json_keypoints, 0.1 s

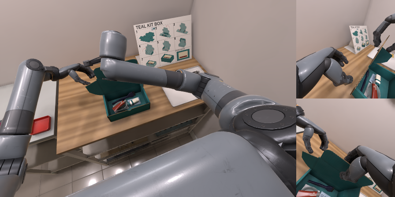R 569 -31 1106, 10 0 -100, 100 0 10, 25, tips 17 25 124, 25 66 125, 6 66 124, -14 67 121. L 626 99 1027, -32 -61 -72, -87 50 -3, 42, tips 17 -17 124, 26 -76 125, 6 -76 125, -15 -76 121. Base. Camera 116 -26 1498, 51 -20 -84, -36 -93 0
{"right": {"points": [557.0, -30.9, 1225.3, 546.4, -30.8, 1103.7, 590.8, -30.7, 1108.0], "thumb": [16.6, 25.1, 123.9], "index": [25.3, 66.4, 125.1], "middle": [5.6, 66.1, 124.5], "ring": [-14.3, 66.6, 121.3]}, "left": {"points": [665.2, 171.7, 1114.2, 599.5, 114.0, 1026.3, 653.4, 83.0, 1028.3], "thumb": [17.3, -17.3, 123.6], "index": [26.2, -75.8, 125.0], "middle": [5.6, -76.1, 124.7], "ring": [-15.2, -76.4, 121.3]}, "base": [0.0, 0.0, 0.000]}

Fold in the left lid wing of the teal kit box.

{"right": {"points": [557.1, -15.0, 1224.1, 550.4, -14.6, 1102.9, 586.9, -14.5, 1106.5], "thumb": [16.6, 30.1, 123.9], "index": [25.4, 62.8, 125.1], "middle": [5.6, 62.5, 124.5], "ring": [-14.5, 63.1, 121.3]}, "left": {"points": [665.3, 171.8, 1114.2, 599.4, 114.2, 1026.3, 653.6, 83.1, 1028.3], "thumb": [17.2, -17.4, 123.6], "index": [26.7, -76.3, 125.0], "middle": [5.6, -76.0, 124.7], "ring": [-15.3, -76.2, 121.3]}}
